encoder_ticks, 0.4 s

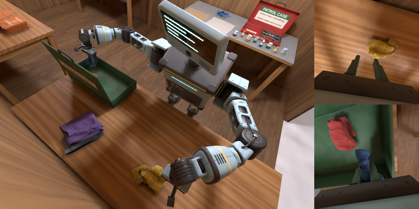R joints 129 109 -99 73 88 -92 -36, 224 -767 112, 1 5 -100, 1 -100 -5, 16. L joints 131 29 -100 68 -78 93 38, 618 221 219, -1 1 -100, 0 -100 -1, 39. Torso joints 406. Base. Camera 785 160 941, -53 -26 -81, -57 81 11
3511,3283,919,2883,3053,998,1644,16,3539,2376,913,2821,1166,3104,2481,39,406,0,0,2048

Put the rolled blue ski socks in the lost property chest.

3504,3245,837,2780,3120,1060,1581,8,3539,2376,913,2822,1166,3104,2481,39,406,0,0,2048
